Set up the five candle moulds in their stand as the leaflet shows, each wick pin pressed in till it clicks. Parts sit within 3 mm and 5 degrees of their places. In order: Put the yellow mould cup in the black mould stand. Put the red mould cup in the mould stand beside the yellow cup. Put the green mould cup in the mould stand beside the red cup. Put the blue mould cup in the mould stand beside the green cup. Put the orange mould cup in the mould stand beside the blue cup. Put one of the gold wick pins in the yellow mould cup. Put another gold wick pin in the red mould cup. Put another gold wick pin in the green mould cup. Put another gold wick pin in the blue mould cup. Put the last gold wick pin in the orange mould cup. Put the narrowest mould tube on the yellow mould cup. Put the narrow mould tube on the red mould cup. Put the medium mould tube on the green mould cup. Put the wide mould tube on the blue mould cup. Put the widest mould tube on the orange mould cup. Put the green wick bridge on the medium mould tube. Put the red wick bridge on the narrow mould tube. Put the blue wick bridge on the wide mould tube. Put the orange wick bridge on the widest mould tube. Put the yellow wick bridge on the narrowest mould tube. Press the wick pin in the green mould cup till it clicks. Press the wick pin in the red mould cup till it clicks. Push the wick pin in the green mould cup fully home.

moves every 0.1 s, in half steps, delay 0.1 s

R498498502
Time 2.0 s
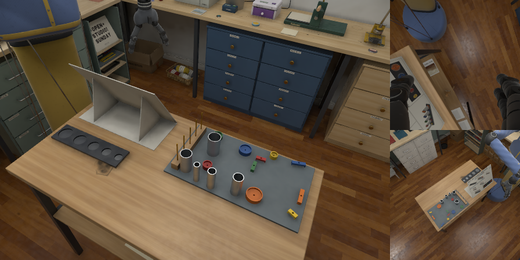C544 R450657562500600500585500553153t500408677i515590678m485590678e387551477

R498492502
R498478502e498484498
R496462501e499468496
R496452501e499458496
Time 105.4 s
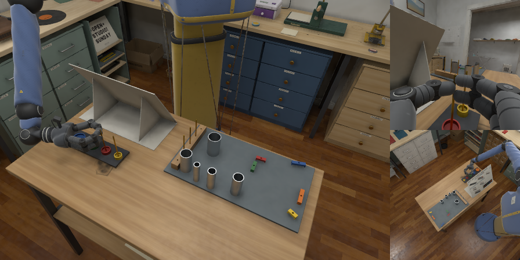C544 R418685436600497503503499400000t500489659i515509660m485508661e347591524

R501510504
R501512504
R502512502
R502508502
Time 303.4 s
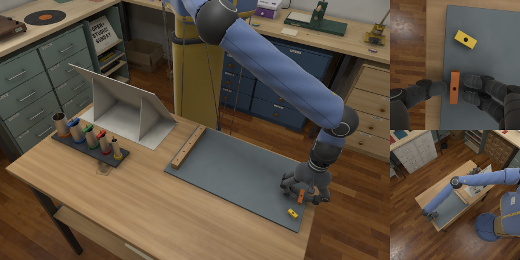C544 R603710387500600500410500544027t500475658i515524660m485524660e520575440

Rt500507500i500495500m500495500
hold
Ri500495500
Rt500503500i500495500m500495500
Ri500495500m500495500
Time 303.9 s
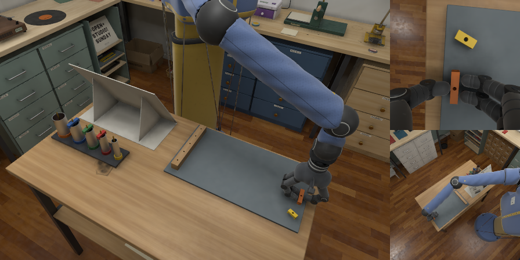C544 R603710387500600500410500544016t500481658i515519660m485519660e520575440

Rt500502500
Rt500500499i500499499m500499499
Rt500506496i500495497m500496497
Rt500510493i500492495m500492495
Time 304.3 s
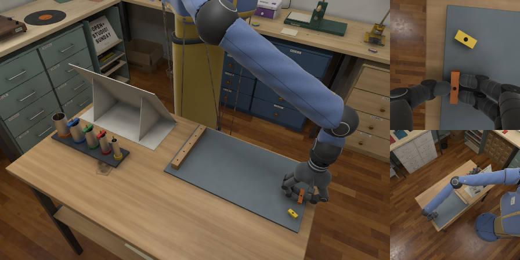C544 R603710387500600500410500544012t500482659i515516660m485516660e520575440

Rt500509495i500493496m500493497
R495490505i500492497m500493497
R487478508t500507497i500493498m500494498
R466472513
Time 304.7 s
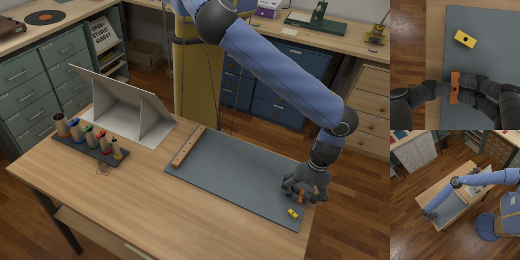C544 R602710387500600500410500544009t500484657i515514659m485515659e519574440

R438478524t500507497
R419482531t500505498i500496499m500497499
R408482536t500504498i500498499m500498500
R404482537t500503499i500499500m500499501
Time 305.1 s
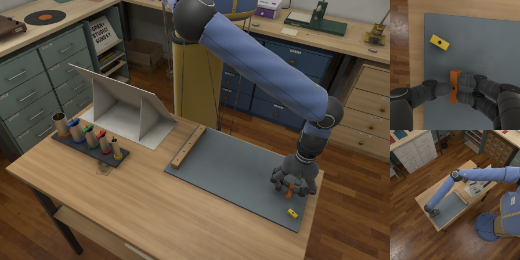C544 R590705391500600499410500544007t500484658i515513659m485513659e501569434

R404482537t500501499i500500501m500500501
R404482537m500501500
R404482537t500500499i500501500m500501500e404482495
R404484537e401482500
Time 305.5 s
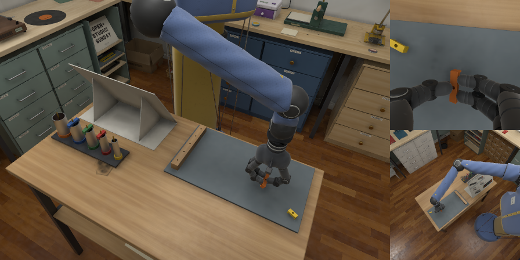C544 R568701399500600499410501544007t500484658i515513660m485514660e476565430

R404482537e407486503
R402482537t500501500i500499500m500499500e406484507
R404482537
R404482537
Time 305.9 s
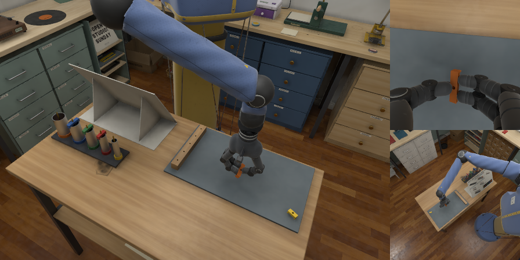C544 R546698407500600499410501544008t500484658i515514660m485514660e453560431

R404482537
R404482537
R404482537
R406482535e407482531
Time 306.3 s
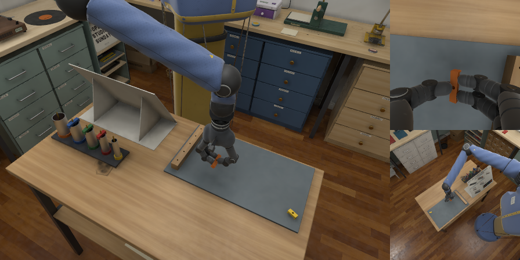C544 R525694415500600499410501544008t500484658i515514660m485514660e431557435

R404482537e408482536
R406482537e405488541
R404482537e407486546
R427486528
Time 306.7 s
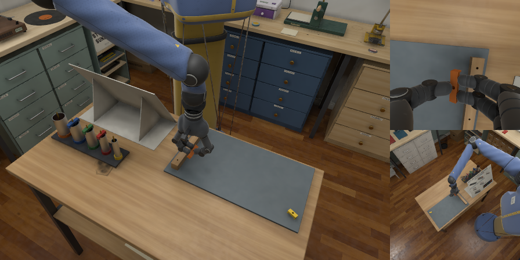C544 R503690423500600499410501544008t500484658i515514660m485514660e409553444

R470492514t500500501
hold
Rt500500499
Rt500501499i500501500
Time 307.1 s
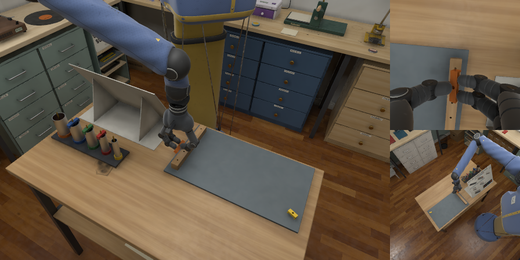C544 R493689426500600500410500544008t500483659i515513660m485514660e401552448

Ri500499500
R493494507
R457490518
R421484531
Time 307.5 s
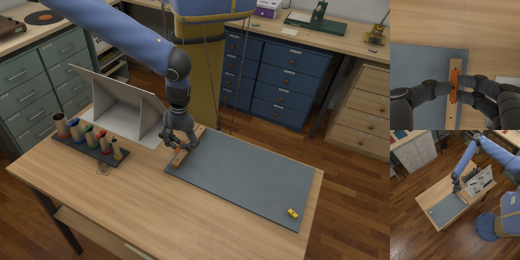C544 R493689426500600500410500544008t500483659i515513660m485514660e400551449

R404482537
R402480539e409490570
R404482537e413488573
R408482536e415490577
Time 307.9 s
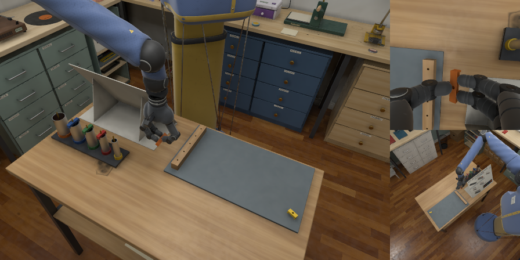C544 R473686433500600500410500544008t500483659i515513660m485514660e381549462

R408482538e416492583
R406482537e421496588
R404482537e422498594
R404482537e428498597
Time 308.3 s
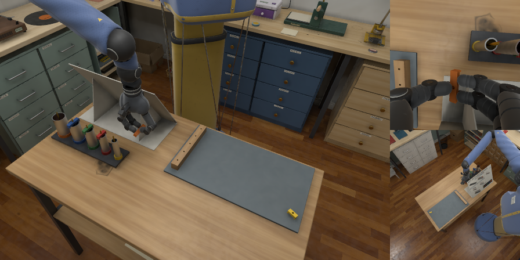C544 R451682441500600500410501544008t500483659i515513660m485514660e363547481

R404482537500502500500
R406482537
R406480537
R404482537502500502500
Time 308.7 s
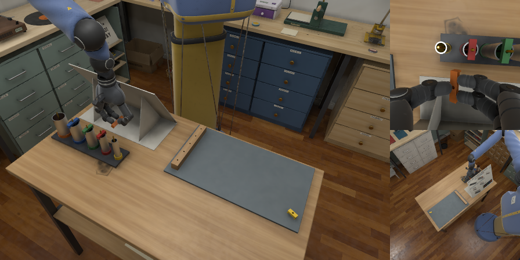C544 R430679449501600500411501545008t500483659i515513660m485514660e347548504

R406482537
R406482535
R406482535
R404482537e472516611
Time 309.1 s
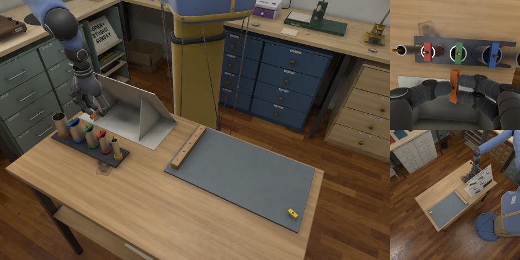C544 R408675457501600500411501545008t500483659i515513660m485514660e338549529

R404482537
R406482537
R410488536
R419496533e494510574
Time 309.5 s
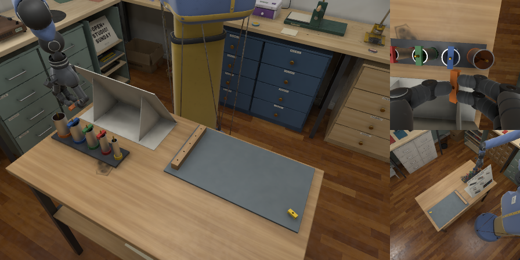C544 R386671465501600500411501545008t500483659i515513660m485514660e333552552

R442512522e496496542
R468526512e499482506
R489518507e498482498
Re500494498
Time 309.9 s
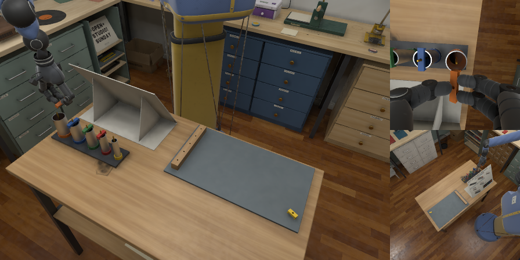C544 R372674469501600501411500545008t500483659i515513660m485514660e332551562

hold
hold
R518490490
R534482474
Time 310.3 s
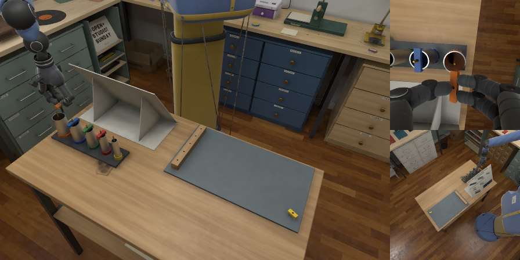C544 R372675470500600501411500545008t500483659i515513660m485514660e332551562

R532482458
R518486446
R500490443
R483494447
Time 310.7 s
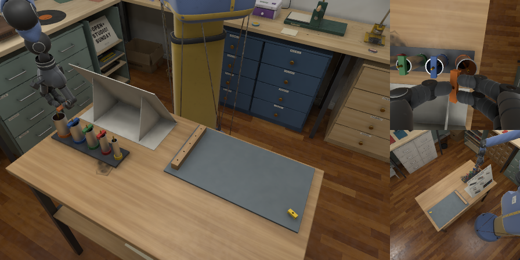C544 R377672460500600500411500545008t500483659i515513660m485514660e333549551

R475494448e507506463
R475496448e507506461
R475498446498500500500e507496461
R475502448496500499500
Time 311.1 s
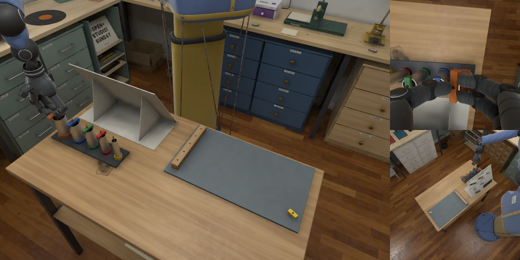C544 R372672448501600501411500545008t500483659i515513660m485514660e334550542

R476514454496500497500
R479528461497500495500
R485542474495500493500
R492550487495500493500
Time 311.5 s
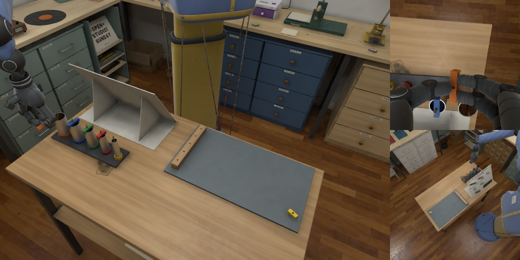C544 R367676437503600499411503545008t500483659i515513660m485514660e336548534

R496556497493500493500
R500558502493500493500
R501558506495500493500
R501556504495500493500
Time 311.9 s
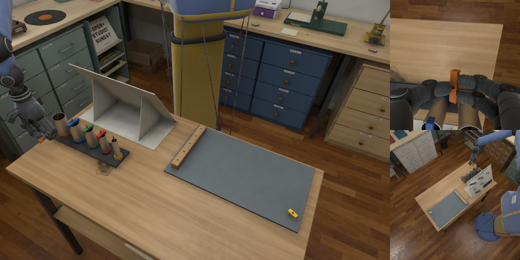C544 R366689434509600497411510545008t500483659i515513660m485514660e337548530

R501560506495500493500
R499556504495502495500
R501544504
R501530504
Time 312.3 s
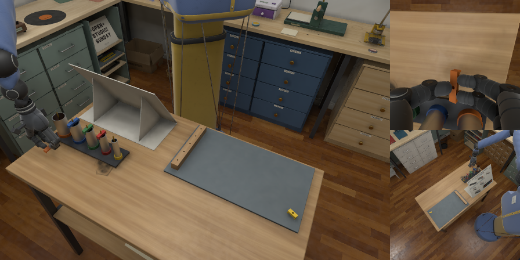C544 R366703434514599494412515545008t500483659i515513660m485514660e339549525

R501520504498500500500
R501514504
R504506503
hold
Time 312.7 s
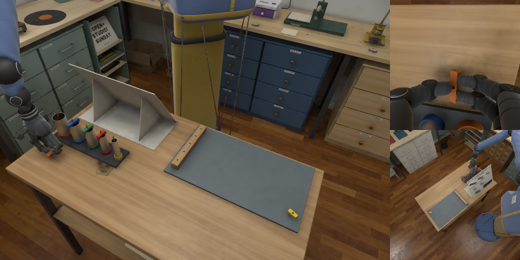C544 R365709435514599493412515545008t500483659i515513660m485514660e340550522

R502496502
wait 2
R499498504t500501500
R497500504t500499500i500501500m500501500
R497500504t500497500i500503500m500503500
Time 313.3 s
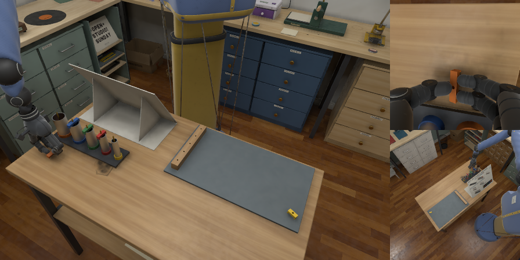C544 R365710435514599493412516545008t500483659i515513660m485514660e340550522

R499498504t500496500i500504500m500504500
R499496504503500506500t500495500i500506500m500505500
R502494502508500515500t500494500i500508500m500507500
R504496501509500519500
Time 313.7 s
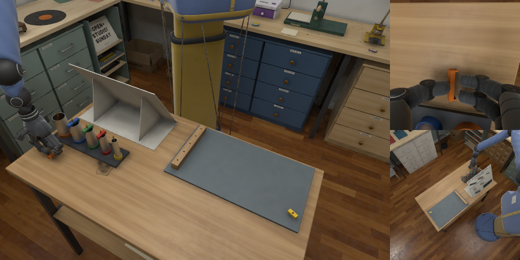C544 R365710435512599494412514545015t500479659i515517660m485517660e340550521

R504496501510500518500
R504496503505500511500
Rm500501500
hold
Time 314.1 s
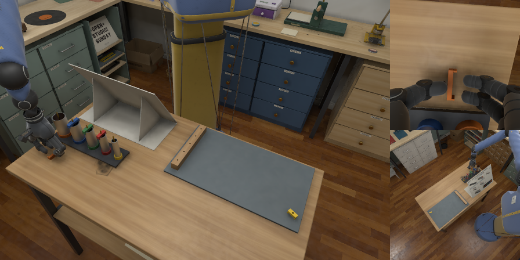C544 R365710435501600500411501545025t500475659i515523660m485523660e342551516

hold
R511500495
R518504490
R515508494
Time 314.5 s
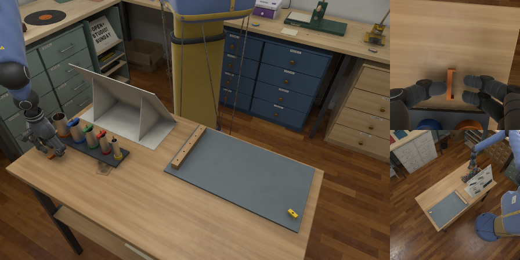C544 R365710435501600499411501545026t500475659i515523660m485523660e343551515

R506510501
hold
R499498504500500500500
hold
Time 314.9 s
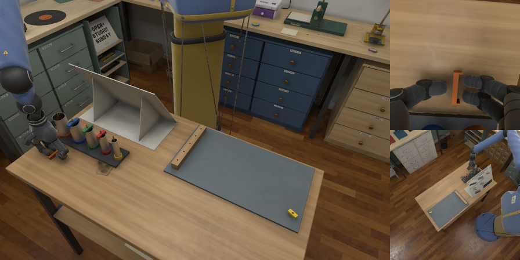C544 R367713434500600500411500545026t500475659i515523660m485523660e344552512

hold
Rt500505500i500496500m500496500
Rt500506500i500495500m500495500
Ri500495500
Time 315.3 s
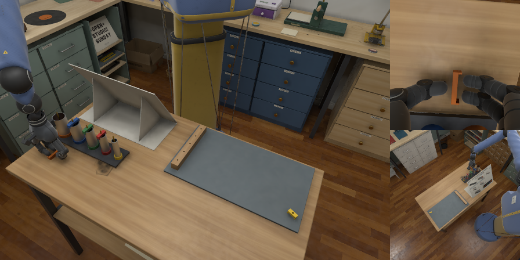C544 R367713434500600500411500545022t500477659i515522660m485522660e344552512

Rt500504500i500495500m500495500
Ri500495500m500495500
Rt500503500i500495500m500495500
Rt500503500i500495500m500495500
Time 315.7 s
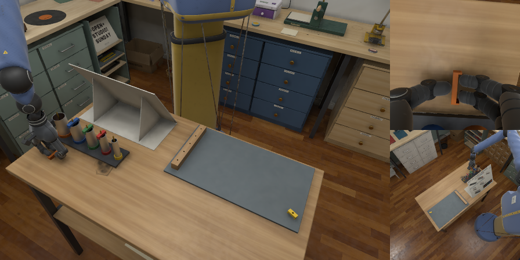C544 R367713434500600500411500545011t500482659i515516660m485516660e344552512

Rt500504500i500495500m500495500
Rt500501500i500495500m500495500
Rt500500498i500499499m500500499
Rt500502497i500499498m500499498
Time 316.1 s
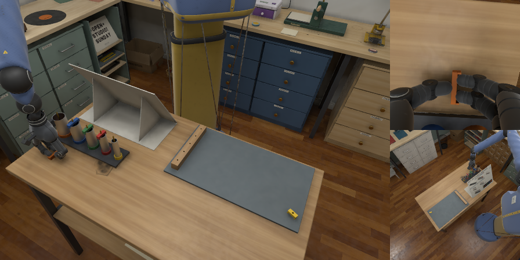C544 R367712434500600500411500545006t500483660i515511661m485512660e344552512

Rt500505497i500498498m500498498
hold
Ri500497499m500497499
hold
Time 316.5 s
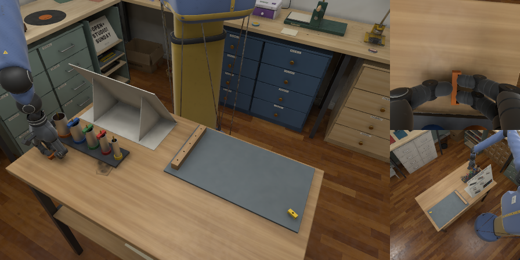C544 R367713434500600500411500545005t500484658i515512660m485512660e344552512

Rt500504498i500496498
R502496500m500496498
R499496494
R494496485
R489496474
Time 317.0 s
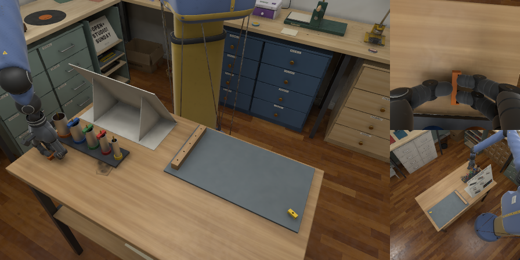C544 R366713432501600500411500545005t500484658i515512660m485512659e344552511

R488496468
R487494466
R486494468
R492496473
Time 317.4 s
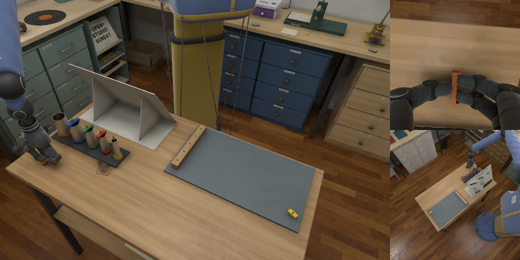C544 R363712425501600500411501545005t500484658i515512660m485512659e347552507

R495496481
R497494492
hold
R502496502
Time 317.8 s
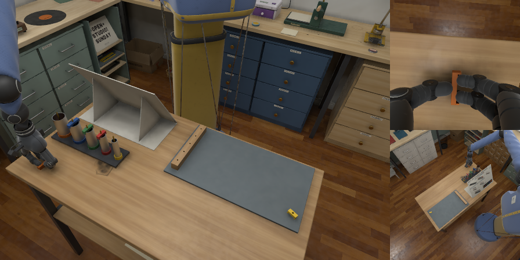C544 R362712421501600500411500545005t500484658i515512660m485512659e348553503

hold
Rt500503499i500497499m500497499
Rt500501500i500499500m500499500
Rt500499500i500501500m500501500
Rt500498500i500502500m500502500
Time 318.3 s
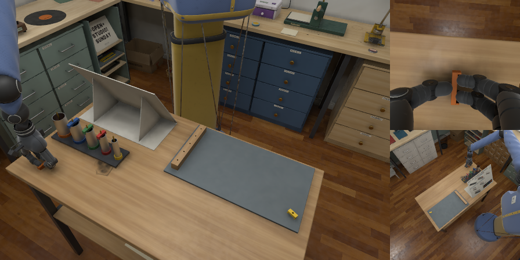C544 R362712421500600500411500545006t500484658i515512660m485512660e348553503

Rt500497499i500504499m500504499
Rt500496500i500505500m500505500
Rt500488500i500513500m500512500
Rt500482502i500520502m500519502
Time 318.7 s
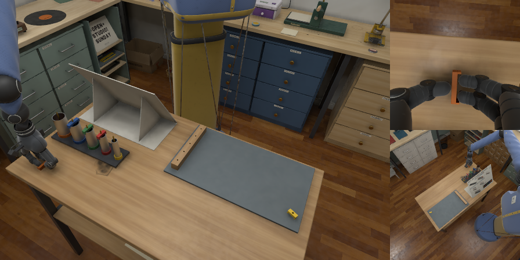C544 R362712421500600500411500545014t500480658i515516660m485517659e348553503

Rt500485502m500517502
hold
hold
hold
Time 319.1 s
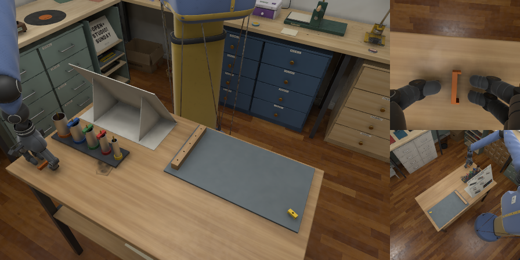C544 R362712421500600500411500545048t500464660i515534662m485534661e348553503

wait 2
R502492502
R502482502
R500470502
R500458502
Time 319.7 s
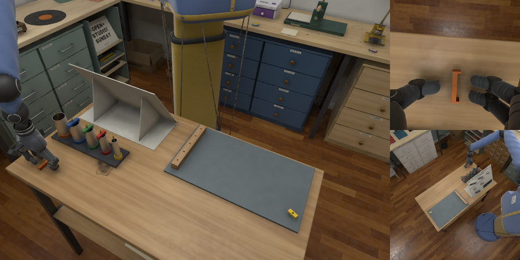C544 R362711421500600500411500545050t500463660i515535662m485535662e348553504

R501450504
R503450505
R502456502
R502474502
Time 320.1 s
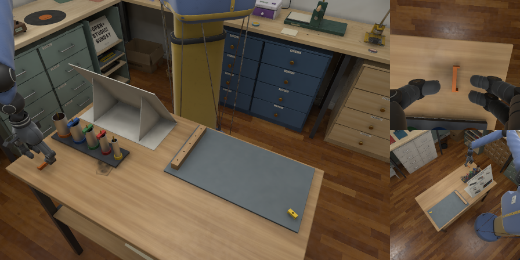C544 R362701421500600499411501545050t500463660i515535662m485535662e345550509

hold
hold
hold
hold
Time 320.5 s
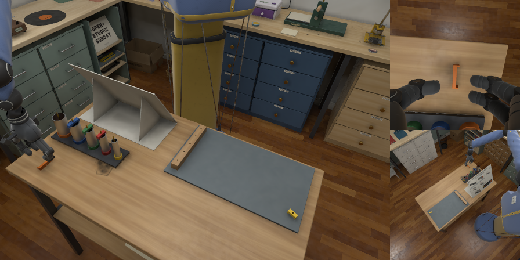C544 R362699421500600500411500545050t500463660i515535662m485535662e345550510

Rt500493506i500507506m500507506
Rt500476516i500524515m500524515
Rt500462518i500537517m500537517
Rt500459511i500541511m500541511
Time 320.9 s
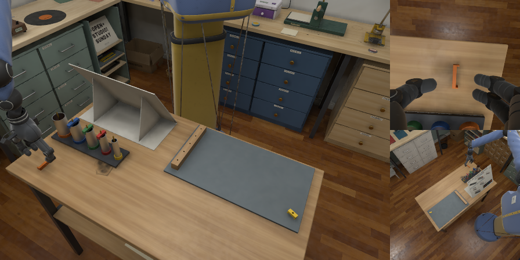C544 R362699421500600500411500545080t500449672i515550673m485550673e345550510

hold
Rt500482498
Ri500509498m500509498
Rt500495498
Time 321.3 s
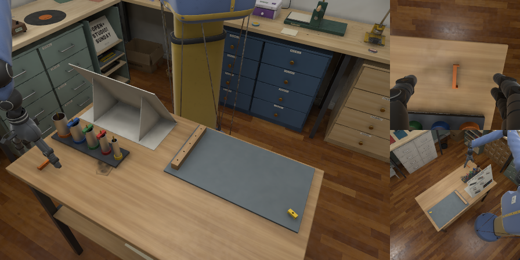C544 R362699421500600500411500545151t500411678i515585679m485585679e345550510

R502496502500502500500t500503499i500498499m500498499
R502496502500510500500t500511500i500489500m500489500
R502496502500518500500t500512500i500488500m500488500
R501496504500522500500t500511499i500489499m500489499
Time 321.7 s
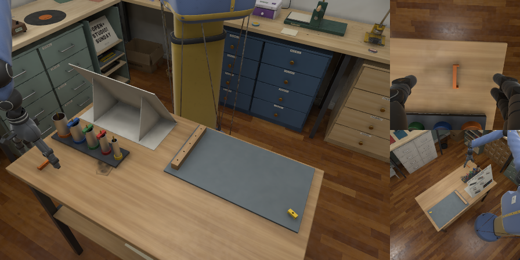C544 R362699421500600500413500550142t500416677i515581679m485581679e345550510

R501496504500524500500t500507499i500490499m500490499
R501496504500526500500t500506500i500489500m500489500
R502496502500528500500t500506500i500488500m500488500
R502496502500532500500t500507500i500487500m500487500
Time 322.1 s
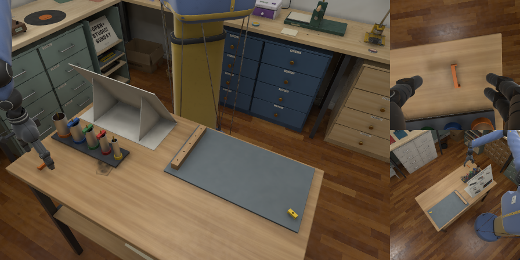C544 R362698421501600500425500566119t500426677i515568678m485568678e345550510

R502496502500534500500t500508500i500488500m500488500
R502496502500536500500t500508500i500488500m500488500e504498484
R502496502500536500500t500508500i500488500m500488500
R504494501500536500500t500509500i500495500m500495500
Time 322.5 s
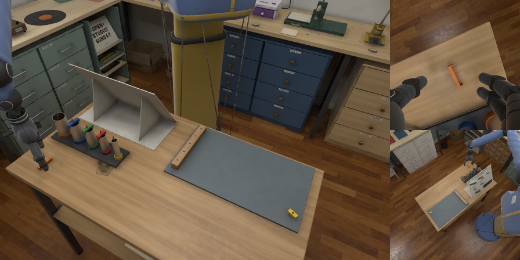C544 R362699421501600500445500583095t500436677i515553678m485553678e345550510

R501496504500536500500t500510500i500495500m500495500
R502496502500536500500t500510500i500497500m500497500
R502496502500536500500t500509500
R502496502500536500500t500501500i500496500m500496500
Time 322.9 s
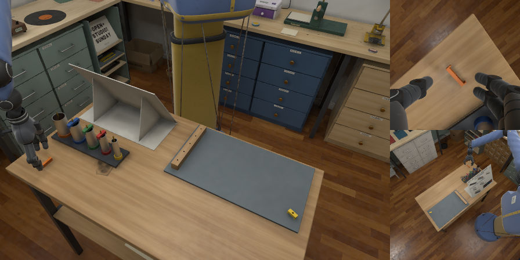C544 R362698421501600500471500596078t500447677i515547678m485547678e345550510

R501496504500536500500t500508499i500491499m500491499
R501496504500536500500t500502500i500498500m500498500
R502494502500534500500t500511499i500495500m500495500
R502494502500534500500t500500501i500505500m500505500
